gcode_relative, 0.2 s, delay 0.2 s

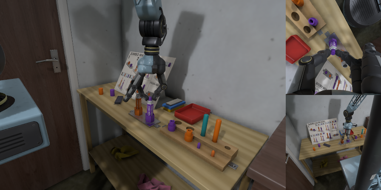R 585 -11 932, 0 0 -100, -76 65 0, 11, tips 0 -19 175, 30 103 173, 0 15 178, -30 98 175. Camera 134 -455 1179, 63 69 -36, 74 -67 1

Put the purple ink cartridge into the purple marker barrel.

G91 G1 X-0.9 Y0.3 Z-0.3 A0.0 B0.0 C0.0 S11.2
M100 (thumb) 0.0 -5.1 1.1
M100 (index) 0.0 -2.0 2.0
M100 (middle) 0.0 8.2 2.1
